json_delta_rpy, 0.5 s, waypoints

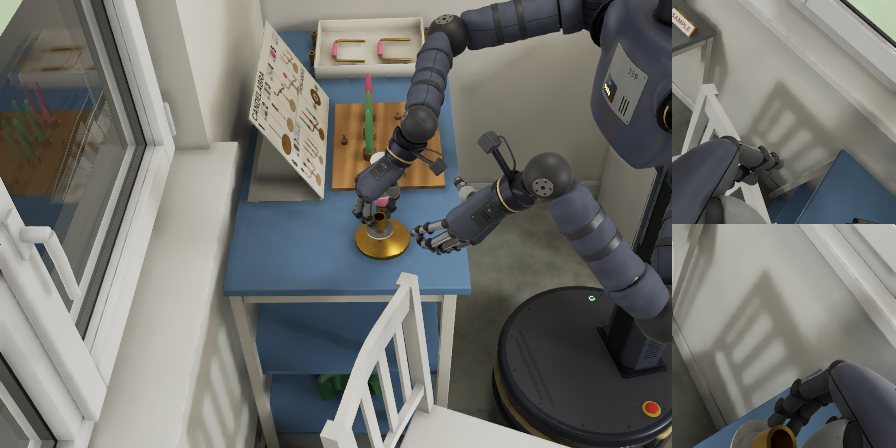R 616 17 187, 0 0 -100, 96 30 0, 23, tips 14 26 124, 24 63 126, 6 64 125, -10 40 60, -21 40 54. L 551 219 394, 25 -80 -55, -75 -52 42, 96, tips 15 12 123, 21 -106 124, 4 -106 125, -13 -107 122, -28 -104 102. Base. Camera 843 1123 1332, -9 -69 -72, -98 18 -6

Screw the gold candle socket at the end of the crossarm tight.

{"right": {"position": {"x": -0.1, "y": 0.4, "z": 0.6}, "rotation": {"roll": -0.2, "pitch": -0.2, "yaw": -55.5}, "grip": 0.23, "thumb": {"thumb_x": -0.4, "thumb_y": -1.2, "thumb_z": 0.0}, "index": {"index_x": -0.1, "index_y": 0.7, "index_z": -0.3}, "middle": {"middle_x": 0.0, "middle_y": 1.0, "middle_z": 0.0}, "ring": {"ring_x": 0.1, "ring_y": 0.2, "ring_z": -0.6}, "little": {"little_x": 0.3, "little_y": 0.1, "little_z": -1.4}}, "left": {"position": {"x": -0.1, "y": -0.1, "z": 0.1}}, "base": {"forward": 0.1, "left": 0.0, "turn_left": 0.0}}
